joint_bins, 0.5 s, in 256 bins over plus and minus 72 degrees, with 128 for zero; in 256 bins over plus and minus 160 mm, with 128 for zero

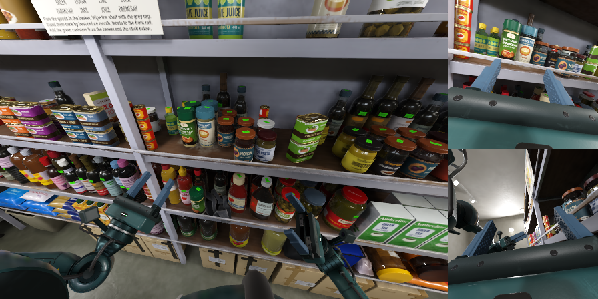R joints -1 25 -23 94 -12 75 -120, 364 -115 1083, 12 65 75, 98 -18 -1, 100. L joints 18 83 -74 141 -82 -70 -54, 374 251 1128, 95 -19 26, -20 -98 1, 73. Torso joints 494. Base. Head 10 35. Camera 116 15 1440, 81 14 -57, 17 -98 0

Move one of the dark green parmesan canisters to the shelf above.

128 128 128 128 128 128 128 232 128 128 128 128 128 128 127 169 128 129 174 128 128 128
